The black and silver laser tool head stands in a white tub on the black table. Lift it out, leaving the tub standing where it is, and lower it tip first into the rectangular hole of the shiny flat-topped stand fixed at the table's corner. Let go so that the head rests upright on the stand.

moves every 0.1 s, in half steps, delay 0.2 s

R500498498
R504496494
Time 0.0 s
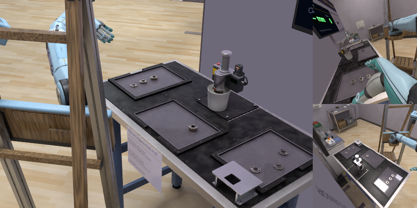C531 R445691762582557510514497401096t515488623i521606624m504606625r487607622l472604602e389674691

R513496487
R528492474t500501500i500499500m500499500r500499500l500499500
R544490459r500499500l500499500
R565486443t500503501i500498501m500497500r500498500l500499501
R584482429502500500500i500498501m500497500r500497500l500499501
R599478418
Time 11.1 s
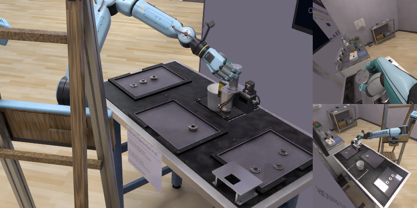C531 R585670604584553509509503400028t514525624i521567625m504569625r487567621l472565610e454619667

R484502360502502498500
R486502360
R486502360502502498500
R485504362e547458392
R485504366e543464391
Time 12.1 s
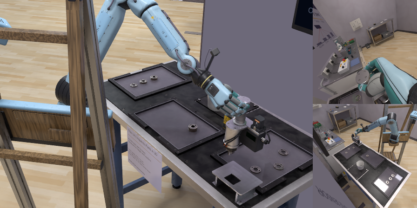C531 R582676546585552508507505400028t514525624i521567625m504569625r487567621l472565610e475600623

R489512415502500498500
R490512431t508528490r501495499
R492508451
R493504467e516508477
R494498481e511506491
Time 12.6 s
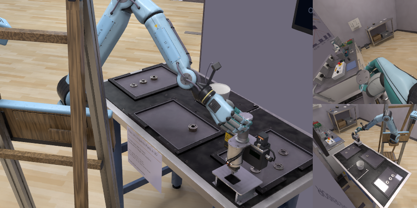C531 R581681529585552508507505400028t511525624i520566625m504570625r487568622l472565610e481599608

Re504504496
Rt509529490
hold
hold
hold
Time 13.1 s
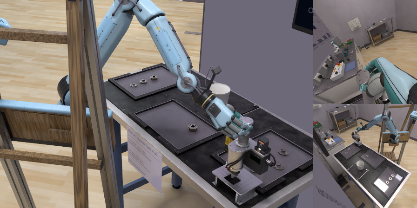C531 R581682527585552509507505400028t512525624i520567625m504570625r487568622l472565610e482600607

R496494500
R496498500
R496504502
R494506501500502498500t510529490r501495499
R494506501
R496506502
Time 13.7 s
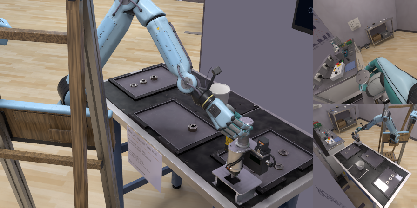C531 R581682527585552508507505400028t512525624i520567625m504570625r487568622l472565610e483600608

R496506500
R496506500
R496506500
R496506500
R496506500502500498500
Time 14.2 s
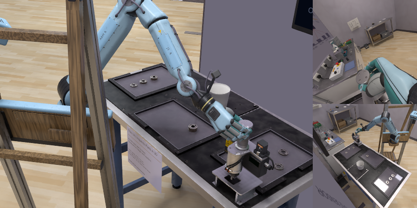C531 R581686527585551508506505400028t513525624i520567625m504570625r487567621l472565610e486603609

R494506500
R494506500
R494506500500500498500
R496506500
R496506500
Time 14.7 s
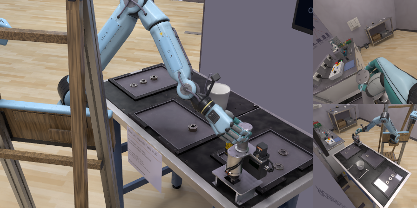C531 R581688527586551508506506400028t513525624i520567625m504570625r487567621l472565610e487604609

R496506500
R496506500
R494506500
R494510500
R494514500
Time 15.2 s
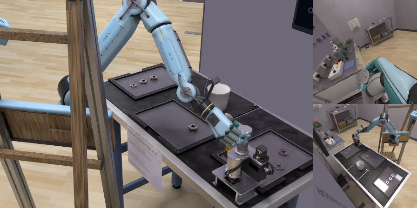C531 R581691527586550508506505400028t514525624i520567625m504570625r487567621l472565610e490605610

R494492500
hold
hold
hold
hold
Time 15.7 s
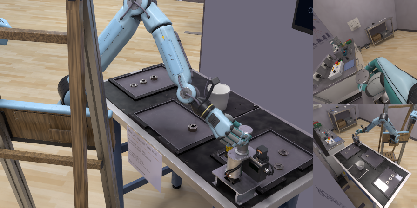C531 R581691527586550508506505400028t515525624i520566625m504569625r487567621l472565610e490605609

hold
R494488500
R494482500
R494478500
R496474500
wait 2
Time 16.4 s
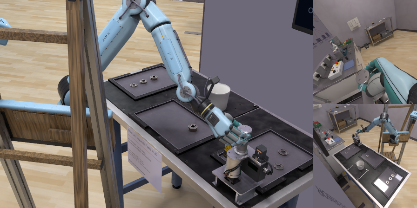C531 R581690527586551508506505400028t514525624i520567625m504569625r487567621l472565610e488604609

hold
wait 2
R496492498500500498500
R496494498498498498500
hold
R494496498498498498500
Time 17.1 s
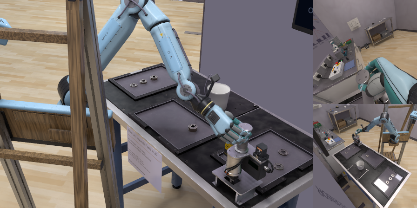C531 R581689528586550508506505400028t514525624i520567625m504569625r487567621l472565610e488604609

R494498498498498496500
R494500500498498496500
R496502500498498496500
R496504500498498498500t507529490i501485495m500493498r501495499
R496506500
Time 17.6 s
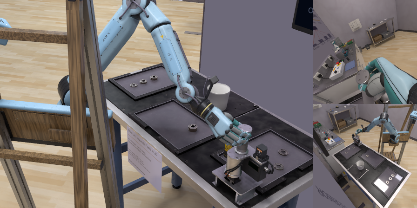C531 R581690527587549508507503400028t514525624i520567625m504569625r487567621l472565610e489605609

R494508498
R494506498
R496506498
R496506500
R496506500
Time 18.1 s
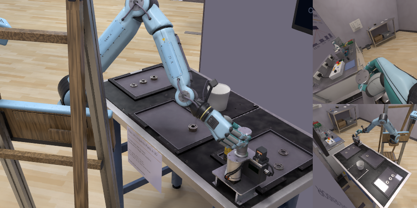C531 R581693527587549508508502400028t514525624i521566625m504570625r487567621l472565610e492607609

R494506500
R494506498
R494506498
R496506500
R496506500
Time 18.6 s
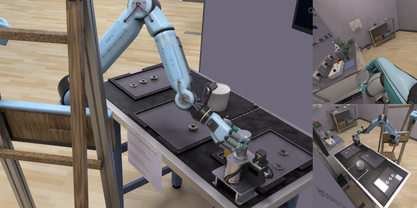C531 R581696527587549508508503400028t514525624i521566625m504570625r487567621l472565610e494609610

R496506500
R496508500
R496510500
R496492500
hold
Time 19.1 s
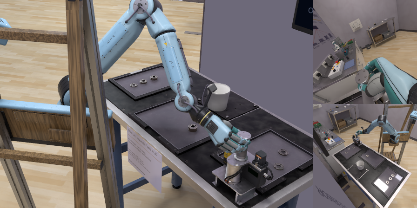C531 R581698527587549508508502400028t515525624i522566625m504569625r488567621l472565610e495610609

hold
R496492500
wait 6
R498498500500500500500t504522494i499489497m500495499r500496499
Rt501508498i500496499m500498499r500499500
Rt500499500i500501500m500501500r500501500
Rl500501500
Ri500501500m500501500r500501500l500502500
Rt501500500m500501500r500501500l500502500
Rt501498500i500503500m500503500r500503500l500504500
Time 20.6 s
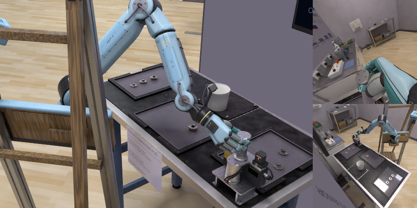C531 R581697527587549508508502400033t514522624i521569625m503571625r487569621l472567610e495610609

Rt501493500i500507500m500506500r501507500l500508500
Rt500492500i500509500m500507500r501509500l500512500
Rt500496500i500506500m501504500r500506500
Ri500502500m501501500
hold
R494498500t500499500i500501500m500501500r500501500l500502499
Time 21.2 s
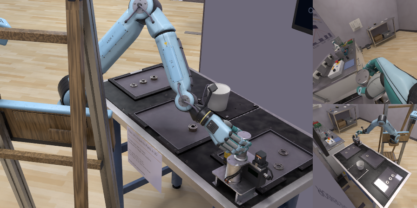C531 R581697527587549508508502400047t515516624i522577625m504578625r487578622l472580610e495610609

R488494499t500496500i500504500m500503500r500504500l500504499
R478490498t500499500i499502500m500501500r500501500l500502500
R462482497t500497500i499504500m500503500r500504500l500503500
R444472495t500499500i500501500m500501500r500501500l500501500
R430456494t500495500i500504500m500505500r500505500l500504500
R420444491t500499500i500501500m500501500r500501500l500501500
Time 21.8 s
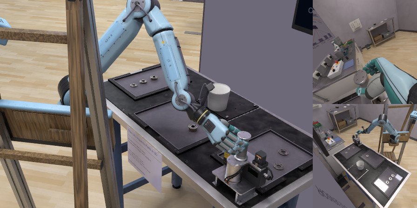C531 R577696527587549508508502400053t515513624i521581625m504581625r487582622l472583609e493608609

R424440492t500496500i500504500m500504500r500504500l501501501
R432444494t500499500i500501500m500501500r500501500l500501500
R450456496t500495500i500504500m500505500r500504500l501502500e435462491
R464468495t500493500i500507500m500507500r500507500l500507498
R478482498t500491500i500509500m500509500r500509500l500509497
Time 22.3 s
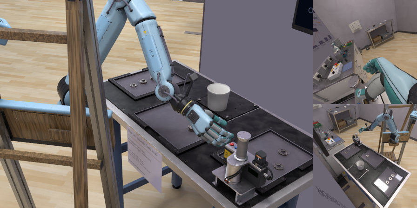C531 R562685525587549508508502400062t515508624i521585625m504586625r487586622l472587609e475595605

hold
hold
hold
hold
hold
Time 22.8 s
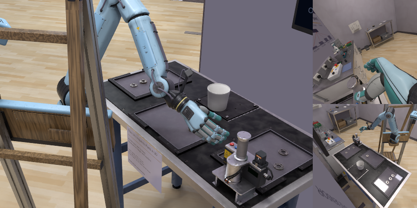C531 R560683525587549508508502400079t515500624i521594625m504594625r487595622l472596607e472593604

hold
hold
hold
hold
hold
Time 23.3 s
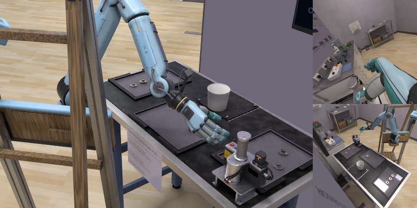C531 R560683525587549508508502400080t515499624i521594625m504594625r487595622l472596607e472593604

hold
hold
hold
hold
hold
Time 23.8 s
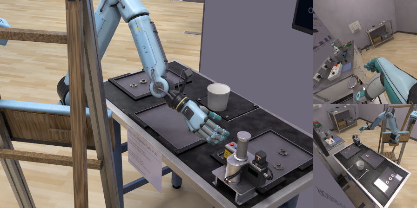C531 R560683525587549508508502400080t515499624i521594625m504594625r487595622l472596607e472593604

done
